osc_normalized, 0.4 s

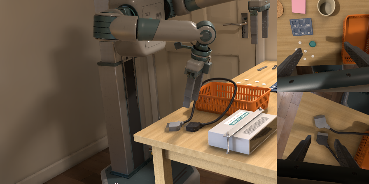R 556 -467 115, -26 -2 -97, -9 100 0, 70. L 668 -22 259, 0 0 -100, 0 -100 0, 128. Camera 1199 -1677 594, -56 77 -30, 82 56 -10

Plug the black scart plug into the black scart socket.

[-0.008, -0.002, -0.319, -0.008, -0.003, -0.001, -0.09, 0.000, 0.000, 0.000, 0.000, 0.000, 0.000, -1.00]
